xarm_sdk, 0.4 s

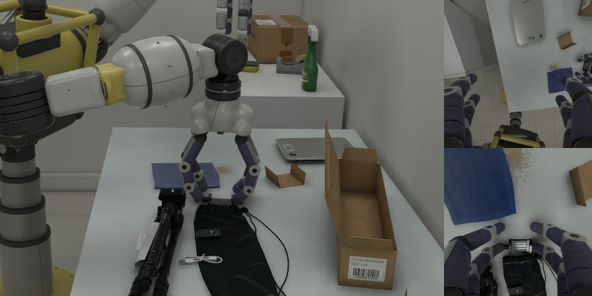R 785 -212 25, 0 -1 -100, 94 34 0, 62, tips 29 -44 234, 29 43 234, -29 50 235, -29 -50 235. L 648 188 324, 0 0 -100, 30 -95 0, 202, tips 29 117 235, 29 -117 235, -29 -117 235, -29 117 235. Camera 1399 -1693 724, -36 87 -35, 92 39 3
right.set_servo_cartesian([784.6, -211.9, 24.5, 179.9, 0.4, 109.7])
right.set_gripper_position(260)
right.move_thumb(29.5, -44.3, 234.2)
right.move_index(29.5, 43.0, 234.0)
right.move_middle(-29.5, 49.5, 235.2)
right.move_ring(-29.5, -50.0, 235.1)
left.set_servo_cartesian([647.9, 188.1, 323.6, 179.9, 0.0, 17.7])
left.set_gripper_position(850)
left.move_thumb(29.5, 116.8, 234.6)
left.move_index(29.5, -116.6, 234.6)
left.move_middle(-29.5, -116.7, 234.6)
left.move_ring(-29.5, 116.8, 234.5)

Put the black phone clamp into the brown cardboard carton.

right.set_servo_cartesian([784.6, -212.8, 40.9, 180.1, 0.1, 109.7])
right.set_gripper_position(272)
right.move_thumb(29.5, -45.2, 234.4)
right.move_index(29.5, 44.9, 234.3)
right.move_middle(-29.5, 37.7, 233.5)
right.move_ring(-29.5, -37.7, 233.6)
left.set_servo_cartesian([648.3, 188.1, 323.3, 179.9, 0.0, 17.7])
